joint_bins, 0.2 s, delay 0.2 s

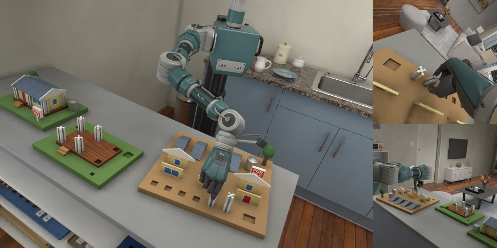R joints 83 19 -95 62 51 -66 74, 736 -78 939, 1 -1 -100, 94 -33 1, 13, tips 15 27 125, 15 66 126, 6 44 74, -10 40 66, -21 39 59. Torso joints 730. Base. Camera 1323 -265 1538, -85 9 -53, 1 99 15

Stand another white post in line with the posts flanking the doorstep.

128 128 128 128 128 128 128 7 127 128 129 127 127 129 128 128 128 128 128 128 128 128 128 128 128 128 128
